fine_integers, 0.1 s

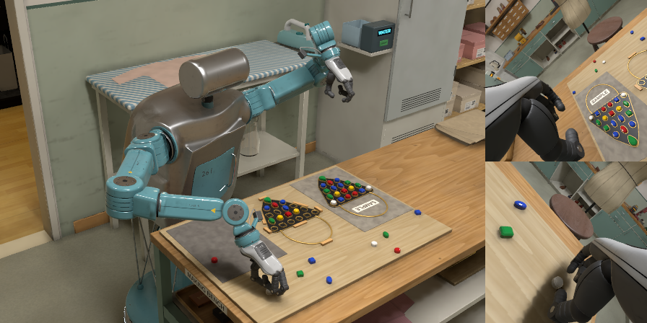R 639 -340 844, 0 0 -100, 99 -12 0, 20, tips 17 23 106, 17 71 107, 7 44 74. L 451 292 1116, 0 -1 -100, -98 19 -1, 21, tips 16 -22 107, 17 -72 108, 6 -44 74. Base. Camera 1322 -1333 1842, -54 70 -46, 79 62 1
63896,-34037,84417,23469,20850,-55,1970,1678,2252,10631,1680,7068,10745,655,4376,7418,45073,29156,111560,-19941,24275,-104,2108,1639,-2173,10671,1672,-7199,10754,611,-4362,7403,0,0,0

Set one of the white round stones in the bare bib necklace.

64004,-33756,83332,23477,20836,-44,1501,1685,2578,10628,1728,6585,10744,657,4378,7387,45091,29154,111542,-19941,24277,-102,2131,1644,-2165,10672,1606,-7171,10753,611,-4353,7328,-1,4,1
